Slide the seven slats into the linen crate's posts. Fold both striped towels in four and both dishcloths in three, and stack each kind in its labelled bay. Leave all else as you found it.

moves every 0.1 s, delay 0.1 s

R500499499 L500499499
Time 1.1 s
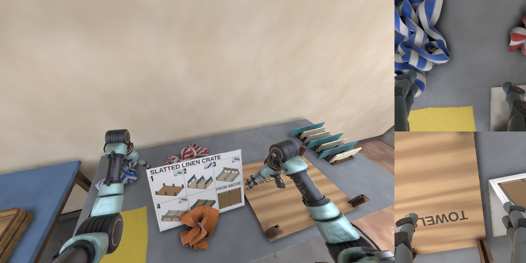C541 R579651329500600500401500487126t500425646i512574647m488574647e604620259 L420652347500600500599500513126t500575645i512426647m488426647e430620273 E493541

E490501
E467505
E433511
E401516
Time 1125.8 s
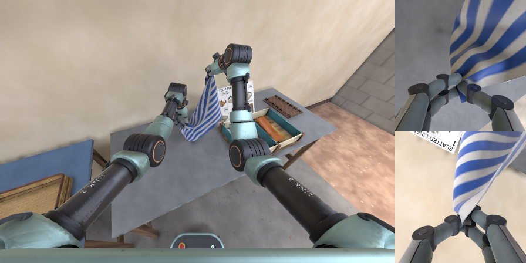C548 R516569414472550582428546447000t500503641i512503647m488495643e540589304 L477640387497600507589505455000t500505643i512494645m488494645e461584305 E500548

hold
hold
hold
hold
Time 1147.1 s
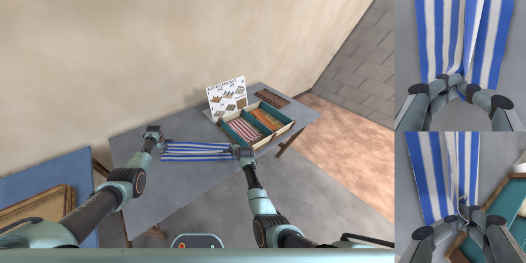C548 R558688373498579561500439579000t500501642i512504648m488498646e559630258 L444691378501598517500517402000t500504643i512494644m488494646e442610291 E500548

R502504497
hold
hold
hold
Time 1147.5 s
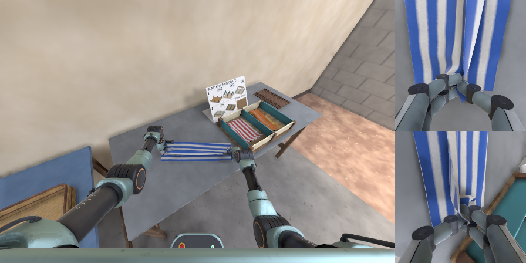C548 R558691371498580560500440580000t500501642i512504648m488498646e560631258 L444692377501599515499515401000t500504643i512494644m488494646e442608293 E500548

R502496501 L496496500
R502492503 L496493501501500500500
R501486506 L496490503502500501500
R500481509501500500500 L496488504504499501500
R500479512 L497485506505499500500
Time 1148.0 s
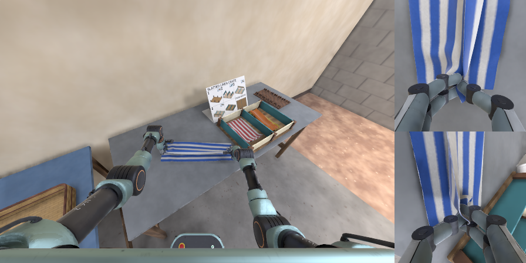C548 R558688373498580560500440580000t500501642i512504648m488498646e559630258 L444690377501599516499516401000t500504643i512494644m488494646e442610292 E500548

R500477515501501499500 L497484507505500500500
R500477518502501499500 L497483509506500501500
R500478520 L497485510507500501500
R501479521502500500500 L498485512509500500500
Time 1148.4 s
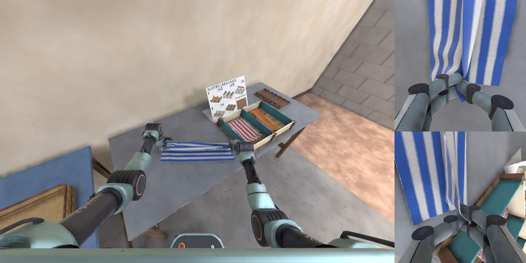C548 R557680379499579562500438579000t500501642i512504648m488498645e559629263 L444684381501597523500523403000t500504643i512494644m488494646e442612289 E500548

R502480522 L498485514509500500500
R502483524502500500500 L497487515509500501500
R502486526 L497489517509500501500
R502491526502500500500 L498492518509500500500
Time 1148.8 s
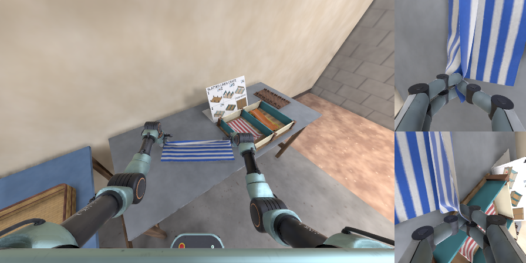C548 R557672388499577563500437577000t500501642i512504648m488498646e559625271 L444679387501594535500535406000t500504643i512494644m488494646e442614287 E500548

R503495528 L498494520510500500500
R503498528 L497497521510500501500i500518491
R502499529502500500500 L497498522509500501500
R502504528 L497500521509500500500
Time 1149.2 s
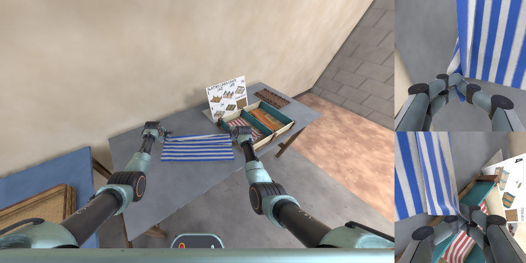C548 R557671399499576564500436577000t500501642i512504648m488498646e559618282 L444677395501588547500547412000t500504643i512494644m488494646e442612289 E500548

R502509524502500500500 L497503519508500500500
R502511515 L497505513506500501500
R503510505 L497504506
R503505491 L498501496499500500500
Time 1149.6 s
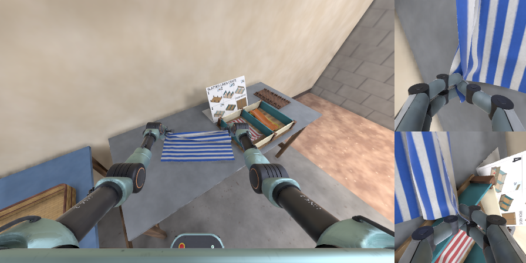C548 R557674409498575566500434575000t500501642i512504648m488498646e559607294 L444679403501583556500556417000t500504643i512494645m488494646e442607294 E500548

R502500479499501500500 L498496489497500500500
R502499472 L497496483495500501500
R502499472499500500500 L497498480493500501500
R502503472 L497499481492500500500
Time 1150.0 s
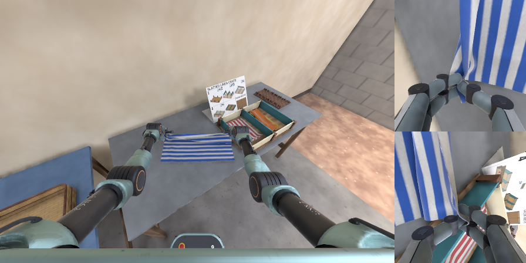C548 R557676402499576565501435576000t500501642i512504648m488498645e559615286 L444679399501585553500553415000t500504643i512494645m488494646e442610291 E500548

R502506473499500499500 L498501481491500500500
R501509474 L497504481490500501500
R501511475499500500500 L497507481490500501500
R502513475498500500500 L497509481490500500500
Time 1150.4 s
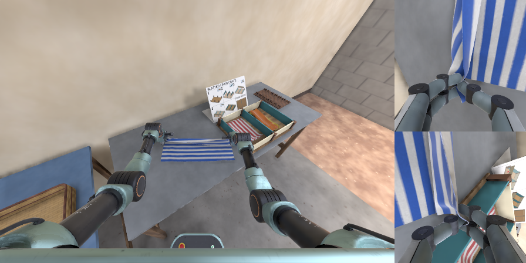C548 R557679391499577564500436577000t500501642i512504648m488498645e559623275 L444680391501591541500541409000t500504643i512494645m488494646e442613288 E500548

R502515477 L498510482490500500500
R502517478499500500500 L498512483490500501500
R501517479499500500500 L498513484490500501500
R502516482498500500500 L497514485490500500500
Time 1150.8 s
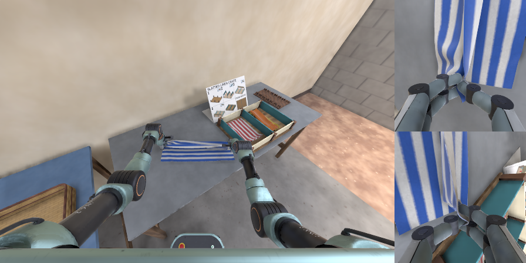C548 R557685382499578563500437578000t500501642i512504648m488498645e559627266 L444685384501596528500528404000t500504643i512494645m488494646e442612289 E500548

R501513485 L497513488491500500500
R501511488499501500500 L497510491493500500500
R501508491 L498507494495500501500
R502505494499500500500 L497503496
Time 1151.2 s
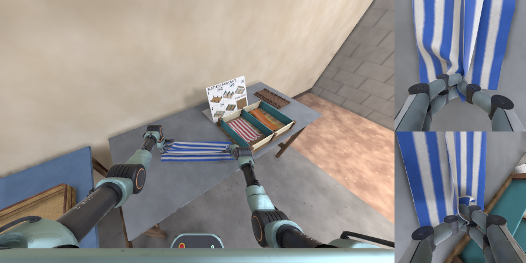C548 R557691375499579561500439579000t500501642i512504648m488498645e559629261 L444691378501599516500516401000t500504643i512494645m488494646e442608293 E500548

L498500498
hold
hold
L497498500
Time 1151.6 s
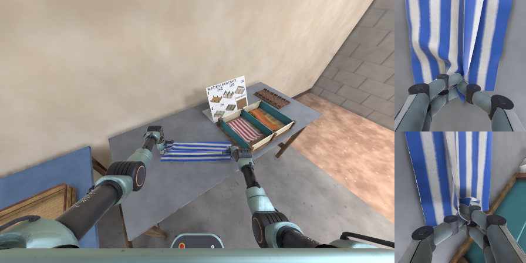C548 R557693374499580560500440580000t500501642i512504648m488498645e559630261 L444693377501599514500514401000t500504643i512494645m488494646e442607294 E500548

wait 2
R501498500
Re500504500 Le499504500
Re500509499 L497498500e499511498
Re501514498 L497498500e499518496
Re501517498 L497497500500499500500e499522495
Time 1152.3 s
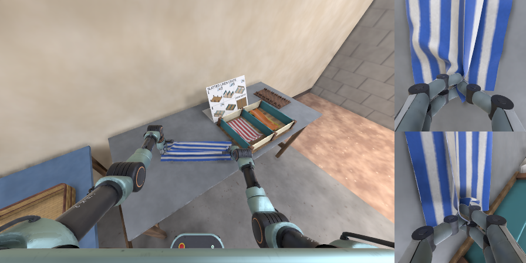C548 R557691374499580560500440580000t500501642i512504648m488498645e559630260 L444691377501599514500514401000t500504643i512494645m488494646e442607294 E500548

R502498500e501519498 Le499524495
Re500520499 Le499524496
Re500520499 Le499523497
Re500519500 L498498500e499521498
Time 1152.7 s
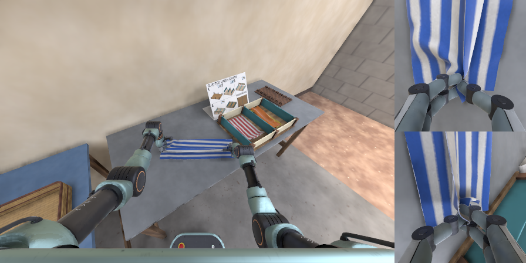C548 R557684374499580560500440580000t500501642i512504648m488498645e559630259 L444684377501599514500514401000t500504643i512494645m488494646e442610291 E500548

Re500517500 L498498500e499518499
R501499500e500514501 Le499514500
Re500510501
hold
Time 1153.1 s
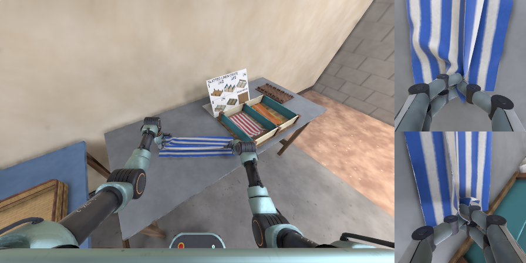C548 R557677374499580560500440580000t500501642i512504648m488498645e559630259 L444677377501599514500514401000t500504643i512494645m488494646e442611290 E500548

hold
hold
hold
R502500496 L498500499499501500500
